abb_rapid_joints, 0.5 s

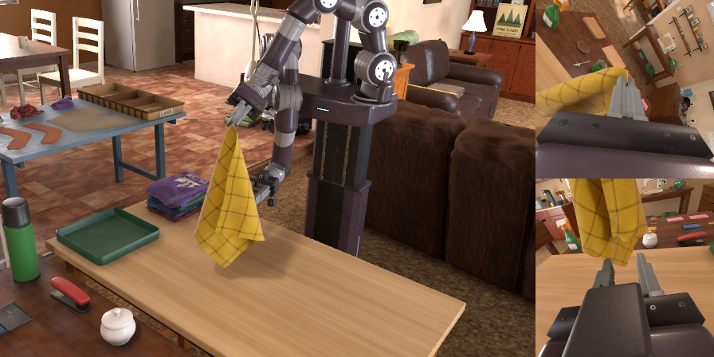R joints -46 78 58 63 36 -101 11, 408 -17 1009, 98 18 -9, 18 -98 0, 38. L joints -35 16 44 91 63 -52 -168, 557 37 1300, 90 23 -37, 42 -69 59, 2. Torso joints 981. Base. Camera 1546 858 1711, -75 -53 -40, -60 80 5
T_ROB_R: MoveAbsJ [-45.6,78.5,57.8,63.0,35.5,-100.8,11.0], vmax, fine, tool0;
T_ROB_R: g_MoveTo 37.6;
T_ROB_L: MoveAbsJ [-34.6,16.0,44.1,91.4,63.1,-51.9,-168.0], vmax, fine, tool0;
T_ROB_L: g_MoveTo 1.8;
Set_torso [980.6];
Set_base [0.0,0.0,0.0];

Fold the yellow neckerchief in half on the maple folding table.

T_ROB_R: MoveAbsJ [-48.2,78.7,55.2,64.8,40.0,-99.3,11.8], vmax, fine, tool0;
T_ROB_L: MoveAbsJ [-36.2,19.0,40.8,89.3,72.7,-54.4,-172.6], vmax, fine, tool0;
T_ROB_L: g_MoveTo 0.0;
Set_torso [977.5];
